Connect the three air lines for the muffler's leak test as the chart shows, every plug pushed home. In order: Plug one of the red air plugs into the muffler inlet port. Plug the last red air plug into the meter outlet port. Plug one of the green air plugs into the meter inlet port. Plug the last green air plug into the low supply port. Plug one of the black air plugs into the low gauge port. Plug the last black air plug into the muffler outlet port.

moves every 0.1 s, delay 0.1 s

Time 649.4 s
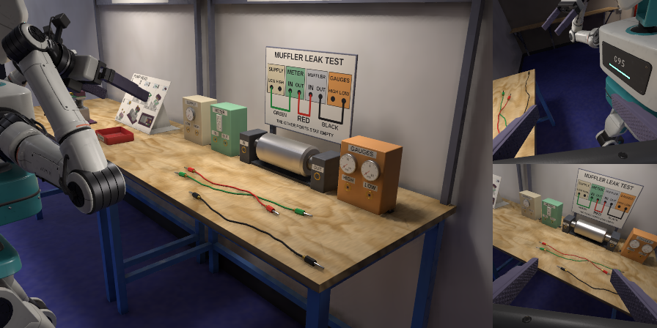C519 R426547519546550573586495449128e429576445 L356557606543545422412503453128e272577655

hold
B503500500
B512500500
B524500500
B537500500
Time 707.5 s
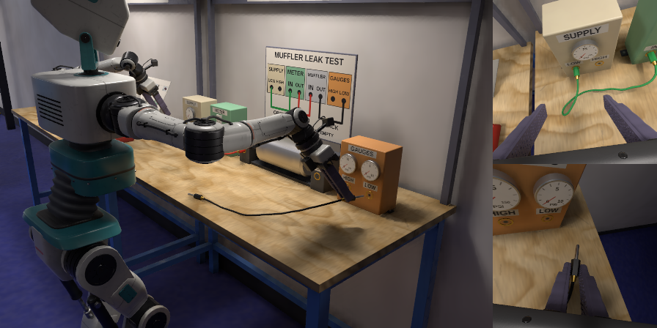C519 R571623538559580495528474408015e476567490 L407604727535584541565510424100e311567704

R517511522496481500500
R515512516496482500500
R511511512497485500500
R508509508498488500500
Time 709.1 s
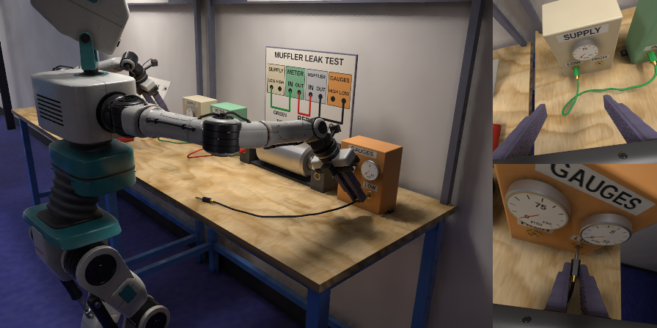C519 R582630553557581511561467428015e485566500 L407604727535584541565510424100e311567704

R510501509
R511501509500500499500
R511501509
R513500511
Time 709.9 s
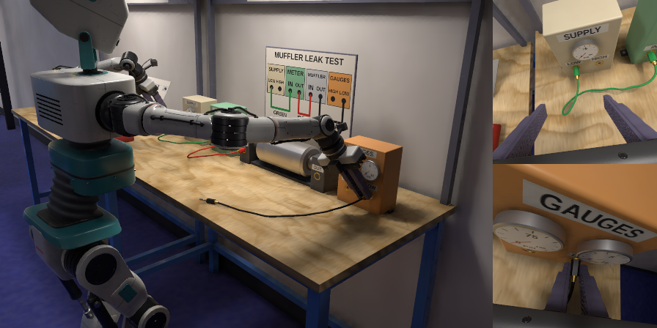C519 R588630557556582509561467428015e489565507 L407604727535584541565510424100e311567704

R499500500
R498500499
R498500499
hold
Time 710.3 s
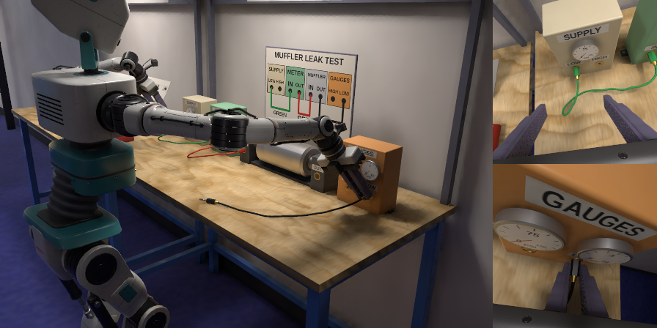C519 R588630557558581510560466428015e489566506 L407604727535584541565510424100e311567704

hold
R499500499
R500500500500500500520
hold
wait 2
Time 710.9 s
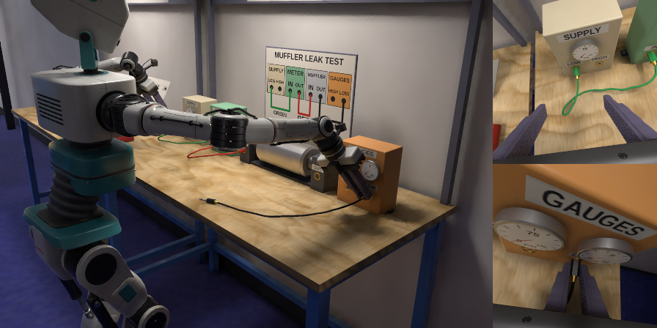C519 R588630557558581510560466428026e488566506 L407604727535584541565510424100e311567704

R499499500
R495496498
R489490495500499500500
R482484494500495501500
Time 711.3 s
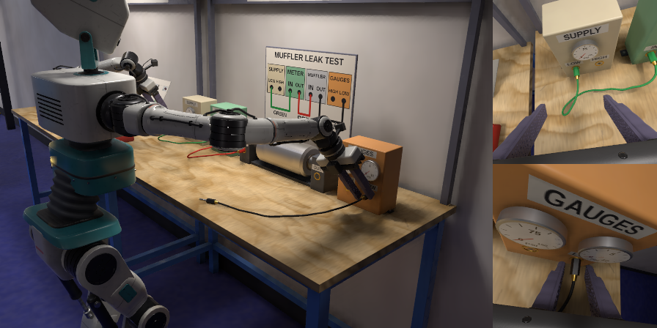C519 R587629557558581510560466428035e488566505 L407604727535584541565510424100e311567704

R476481494499490502500
R471483495499485503500
R469485498499482504500
R467489501499481505500
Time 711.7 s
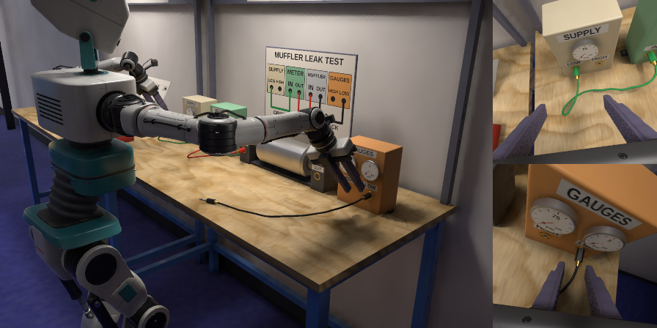C519 R577622554554582517570467437035e481565496 L407604727535584541565510424100e311567704

R465493505498481505500e487505486
R464497508498481504500e488506488 Le500498500
R464500510499482504500e488505490
R463500511499482504500e490503492
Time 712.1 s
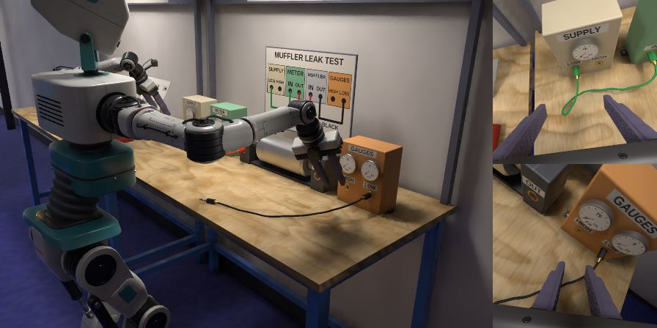C519 R562619555543586529587470460035e475567489 L407604727535584541565510424100e311567704

R463502511499481505500e491503493 L500500500
R464501510499481505500e493503495
R464501510498481504500
R463501510498482504500
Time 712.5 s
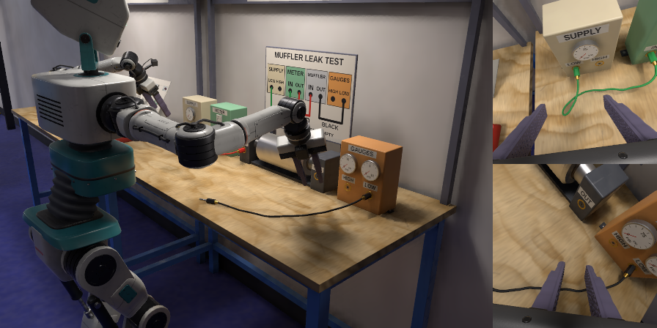C519 R546619560529588537596475486035e471568485 L407604727535584541565510424100e311566704

R463502509499482505500
R464501509499481505500
R463501509499481504500
R463501509499482504500
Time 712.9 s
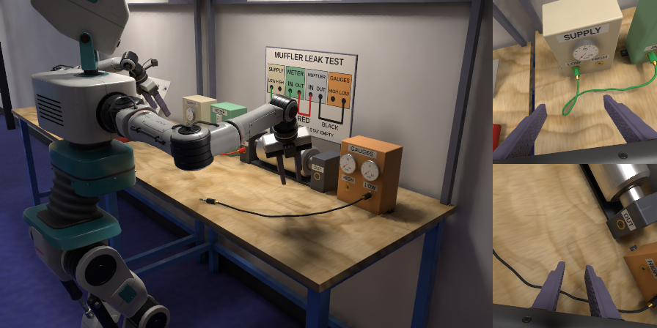C519 R530619564513590541597480514035e469569484 L407604727535584541565510424100e311566704

R464500508499482504500
R464501508498482504500
R463503508498481504500
R463505507499481505500
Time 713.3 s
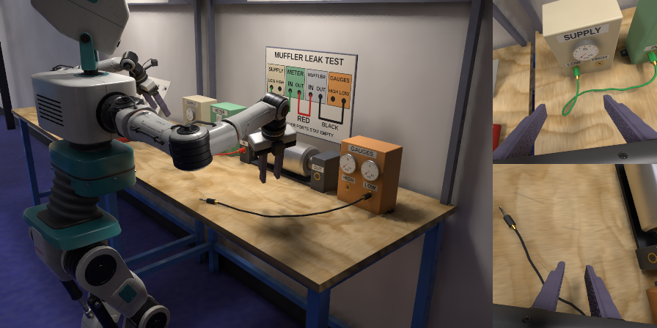C519 R514620568497592540591486540035e469569483 L407604727535584541565510424100e311566704

R464507505499482505500
R465509504498482504500
R465511504498482504500
R466512503499482504500
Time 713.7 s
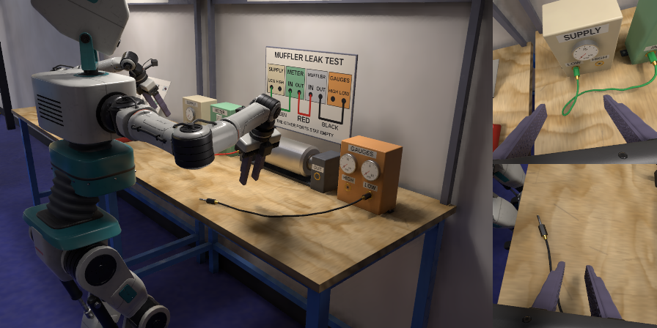C519 R498622570481592535577492564035e470568484 L407604727535584541565510424100e311566704

R467513502499481504500
R469513502499481504500
R472511502499482504500
R478508501499485503500
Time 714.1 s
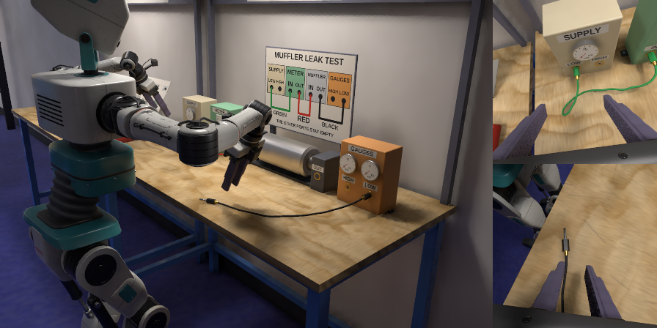C519 R484628571467591526556497583035e473567487 L407604727535584541565510424100e311566704

R485505500499489502500
R492503500499494502500
hold
hold
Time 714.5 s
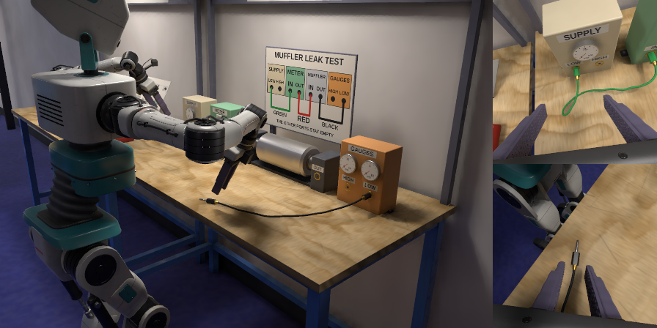C519 R477631571460590518541500591035e476567490 L407604727535584541565510424100e311566704

hold
R496507503500500500494
R492515505
R489520507500500499500
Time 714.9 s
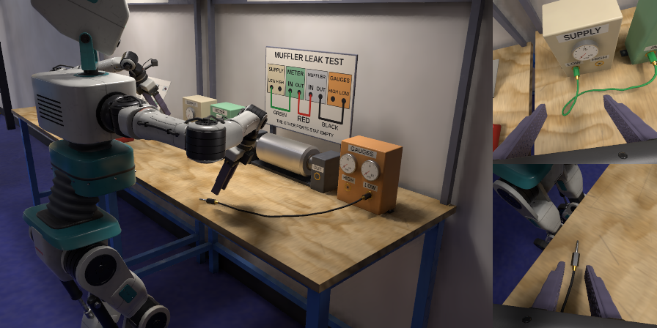C519 R476632572460590518541500591035e476567490 L407604727535584541565510424100e311566704

R488522507
R492519504
R498513501
R500507500
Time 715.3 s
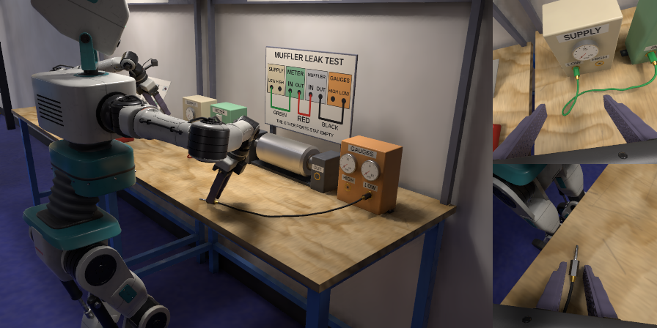C519 R472641574460590518541500591029e478567491 L407604727535584541565510424100e311566704

hold
hold
R500501500500500500471
hold
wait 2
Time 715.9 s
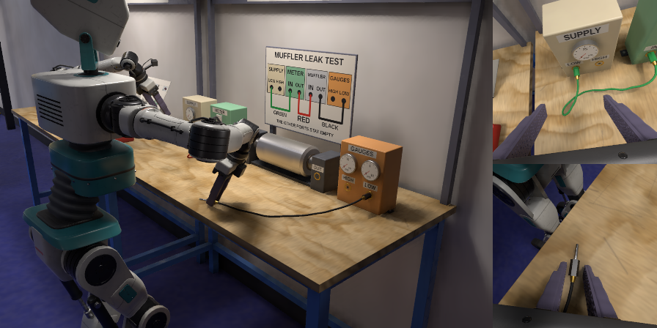C519 R472642574460590518541500591029e478567492 L407604727535584541565510424100e311566704

hold
hold
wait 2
R503494500
R505487501500501500500
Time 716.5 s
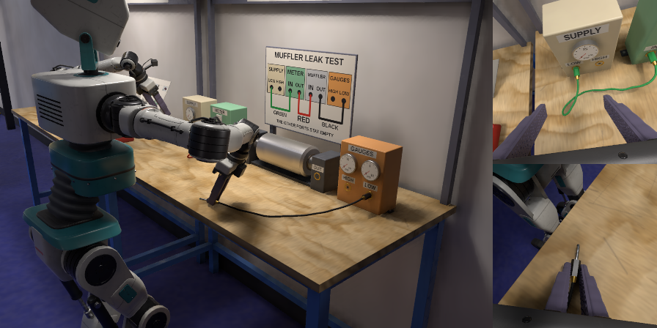C519 R472642574460590518541500591015e478567492 L407604727535584541565510424100e311566704

R508481502500506499500
R510478502500511499500
R513478503501515499500
R516479504501517498500
